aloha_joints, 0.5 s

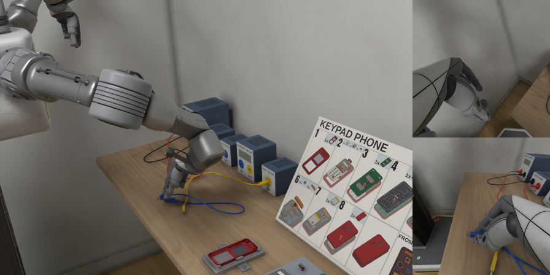R joints 45 86 -75 115 132 -50 -51, 372 -337 49, -47 15 -87, 32 95 -1, 0, tips 17 40 134, 20 58 136, 6 47 77, -11 43 69. L joints 136 53 -86 136 -55 101 -8, 287 128 432, 5 -7 -100, -35 -93 4, 10, tips 17 -32 122, 18 -69 123, 7 -47 80, -11 -43 71. Torso joints 764. Base. Camera 4 -1395 670, 40 83 -38, 88 -46 -8
[2.371, 0.922, -1.498, 2.368, -0.953, 1.768, -0.147, 0.10, 0.017, -0.032, 0.122, 0.018, -0.069, 0.123, 0.007, -0.047, 0.080, -0.011, -0.043, 0.071, 0.793, 1.502, -1.304, 2.013, 2.306, -0.879, -0.891, 0.00, 0.017, 0.040, 0.134, 0.020, 0.058, 0.136, 0.006, 0.047, 0.077, -0.011, 0.043, 0.069, 0.764, 0.000, 0.000, 0.000]

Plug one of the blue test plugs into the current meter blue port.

[2.370, 0.922, -1.499, 2.367, -0.954, 1.767, -0.147, 0.09, 0.017, -0.032, 0.123, 0.018, -0.069, 0.123, 0.007, -0.047, 0.080, -0.011, -0.043, 0.071, 0.795, 1.508, -1.299, 2.016, 2.312, -0.886, -0.889, 0.00, 0.018, 0.053, 0.130, 0.019, 0.046, 0.131, 0.007, 0.047, 0.071, -0.011, 0.044, 0.063, 0.764, 0.000, 0.000, 0.000]
